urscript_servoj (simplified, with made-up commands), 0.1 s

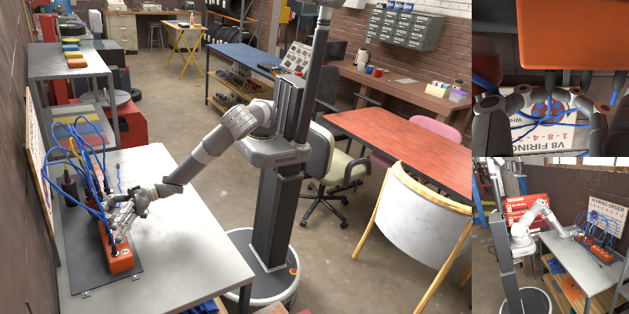R joints -52 70 -39 110 38 -74 -35, 781 182 109, 98 17 -13, -17 99 2, 4, tips 0 -16 157, 30 126 156, 0 12 159, -30 126 155. Torso joints 846. Base. Camera 764 1181 904, -39 -77 -50, -91 41 7
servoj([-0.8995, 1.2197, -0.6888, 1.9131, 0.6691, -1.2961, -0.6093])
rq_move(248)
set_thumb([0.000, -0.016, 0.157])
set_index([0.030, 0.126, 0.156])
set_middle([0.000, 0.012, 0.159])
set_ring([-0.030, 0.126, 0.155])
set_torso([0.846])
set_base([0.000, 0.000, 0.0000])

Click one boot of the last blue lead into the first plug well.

servoj([-0.8931, 1.2431, -0.6767, 1.9016, 0.6818, -1.3036, -0.6057])
rq_move(255)
set_thumb([0.000, -0.002, 0.149])
set_middle([0.000, -0.011, 0.145])
set_ring([-0.030, 0.127, 0.155])
set_base([0.000, 0.000, 0.0002])
